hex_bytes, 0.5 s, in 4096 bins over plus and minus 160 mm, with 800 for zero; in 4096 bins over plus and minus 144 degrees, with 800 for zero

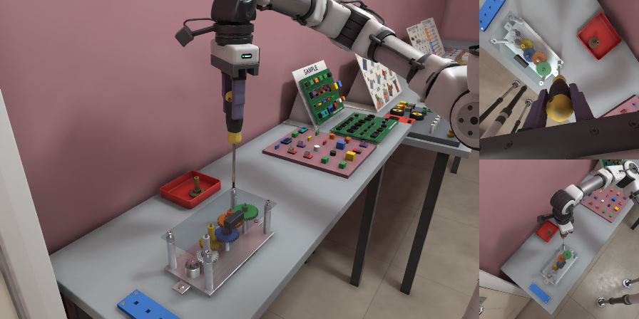R -11 219 654, -1 100 -1, -40 1 92, 33. Base. Camera 1275, 0 44 90, 100 -1 0

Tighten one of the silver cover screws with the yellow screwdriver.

8077DF82E7EF801AB4C90800800800
